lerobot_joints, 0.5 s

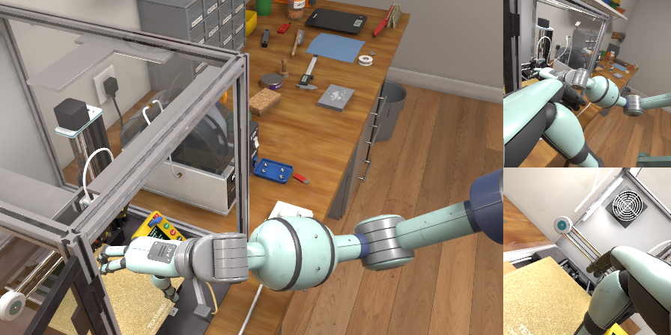R joints 37 8 -44 95 -12 -66 36, 663 -16 121, 47 -6 -88, 87 19 46, 96, tips 18 -32 113, 24 105 124, 6 106 125, -10 40 66. L joints 19 57 0 133 113 -76 30, 333 167 303, -47 -60 -65, -77 63 -2, 96, tips 15 12 123, 21 -106 124, 4 -106 125, -13 -107 122. Torso joints 415. Camera 283 348 812, 30 -69 -66, -92 -40 0
{"right_j1.pos": 37.0, "right_j2.pos": 8.0, "right_j3.pos": -43.8, "right_j4.pos": 94.8, "right_j5.pos": -11.8, "right_j6.pos": -66.3, "right_j7.pos": 35.9, "right_grip.pos": 100, "right_thumb_x.pos": 18.2, "right_thumb_y.pos": -32.0, "right_thumb_z.pos": 113.4, "right_index_x.pos": 23.6, "right_index_y.pos": 105.3, "right_index_z.pos": 124.4, "right_middle_x.pos": 6.3, "right_middle_y.pos": 106.4, "right_middle_z.pos": 125.2, "right_ring_x.pos": -10.0, "right_ring_y.pos": 40.1, "right_ring_z.pos": 66.2, "left_j1.pos": 19.4, "left_j2.pos": 56.6, "left_j3.pos": 0.3, "left_j4.pos": 132.6, "left_j5.pos": 112.9, "left_j6.pos": -76.4, "left_j7.pos": 29.9, "left_grip.pos": 100, "left_thumb_x.pos": 15.0, "left_thumb_y.pos": 12.0, "left_thumb_z.pos": 123.1, "left_index_x.pos": 21.1, "left_index_y.pos": -105.7, "left_index_z.pos": 124.2, "left_middle_x.pos": 4.0, "left_middle_y.pos": -106.2, "left_middle_z.pos": 125.3, "left_ring_x.pos": -12.6, "left_ring_y.pos": -106.9, "left_ring_z.pos": 121.5, "t1.pos": 414.9}

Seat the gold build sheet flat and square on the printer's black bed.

{"right_j1.pos": 31.3, "right_j2.pos": 15.6, "right_j3.pos": -45.9, "right_j4.pos": 119.3, "right_j5.pos": -11.5, "right_j6.pos": -82.0, "right_j7.pos": 36.2, "right_grip.pos": 100, "right_thumb_x.pos": 15.2, "right_thumb_y.pos": -12.7, "right_thumb_z.pos": 122.7, "right_index_x.pos": 23.6, "right_index_y.pos": 105.7, "right_index_z.pos": 124.7, "right_middle_x.pos": 6.8, "right_middle_y.pos": 105.8, "right_middle_z.pos": 125.2, "right_ring_x.pos": -10.0, "right_ring_y.pos": 40.1, "right_ring_z.pos": 66.3, "left_j1.pos": 19.3, "left_j2.pos": 56.6, "left_j3.pos": 0.3, "left_j4.pos": 132.5, "left_j5.pos": 112.8, "left_j6.pos": -76.4, "left_j7.pos": 29.8, "left_grip.pos": 100, "left_thumb_x.pos": 15.0, "left_thumb_y.pos": 11.9, "left_thumb_z.pos": 123.1, "left_index_x.pos": 21.1, "left_index_y.pos": -105.6, "left_index_z.pos": 124.2, "left_middle_x.pos": 4.0, "left_middle_y.pos": -106.2, "left_middle_z.pos": 125.3, "left_ring_x.pos": -12.6, "left_ring_y.pos": -106.9, "left_ring_z.pos": 121.5, "t1.pos": 415.4}
